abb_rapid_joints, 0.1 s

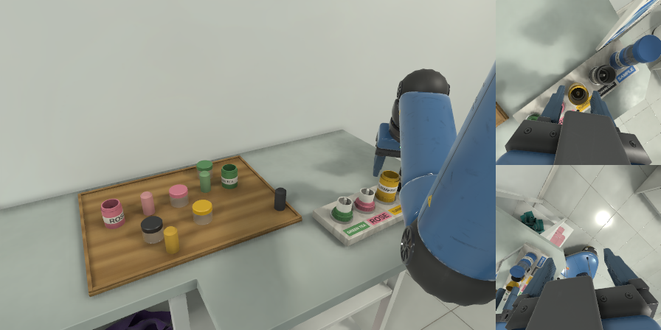R joints 0 38 77 0 -115 10, 637 -213 205, 0 0 -100, -17 -99 0, 94. L joints -11 6 105 1 -88 -1, 537 121 99, 36 -9 -93, -21 -98 1, 51. Torso joints 764. Base. Camera -103 397 475, 86 6 -51, 8 -100 1
T_ROB_R: MoveAbsJ [-0.2,38.2,77.2,0.0,-115.3,10.0], vmax, fine, tool0;
T_ROB_R: g_MoveTo 94.0;
T_ROB_L: MoveAbsJ [-11.4,5.6,104.7,0.8,-88.4,-0.8], vmax, fine, tool0;
T_ROB_L: g_MoveTo 50.6;
Set_torso [764.4];
Set_base [0.0,0.0,0.0];

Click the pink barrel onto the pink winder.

T_ROB_R: MoveAbsJ [-0.3,38.2,77.2,0.0,-115.3,10.1], vmax, fine, tool0;
T_ROB_L: MoveAbsJ [-9.8,5.6,107.8,0.6,-91.6,-0.9], vmax, fine, tool0;
